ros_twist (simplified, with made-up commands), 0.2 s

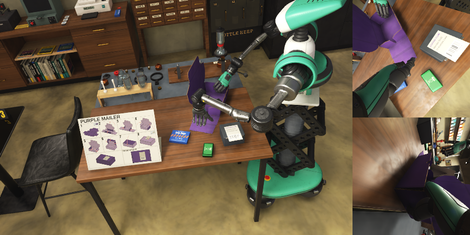R 482 -104 824, 62 0 -79, -2 100 -2, 8, tips 12 36 123, 21 60 125, 5 59 124, -12 58 120, -27 60 109. L 451 400 949, -2 50 -86, -15 85 50, 0, tips 64 -96 80, 23 -81 105, 5 -84 111, -13 -79 106, -32 -69 91. Base. Camera 82 1451 2069, 32 -66 -67, -94 -33 -12

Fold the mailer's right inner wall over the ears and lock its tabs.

right_twist: {linear: {x: -0.001, y: -0.002, z: -0.008}, angular: {x: 0.00, y: 0.00, z: 0.00}}
right_gripper: {position: 0.000}
right_thumb: {thumb_x: -0.007, thumb_y: -0.021, thumb_z: 0.011}
right_index: {index_x: -0.003, index_y: 0.016, index_z: 0.009}
right_middle: {middle_x: 0.000, middle_y: 0.000, middle_z: 0.000}
right_ring: {ring_x: 0.000, ring_y: 0.000, ring_z: 0.000}
right_little: {little_x: 0.000, little_y: 0.000, little_z: 0.000}
left_twist: {linear: {x: 0.000, y: 0.000, z: 0.000}, angular: {x: 0.00, y: 0.00, z: 0.00}}
left_gripper: {position: 0.000}
left_thumb: {thumb_x: 0.000, thumb_y: 0.000, thumb_z: 0.000}
left_index: {index_x: 0.000, index_y: 0.000, index_z: 0.000}
left_middle: {middle_x: 0.000, middle_y: 0.000, middle_z: 0.000}
left_ring: {ring_x: 0.000, ring_y: 0.000, ring_z: 0.000}
left_little: {little_x: 0.000, little_y: 0.000, little_z: 0.000}
cmd_vel: {linear: {x: 0.000, y: 0.000}, angular: {z: 0.00}}
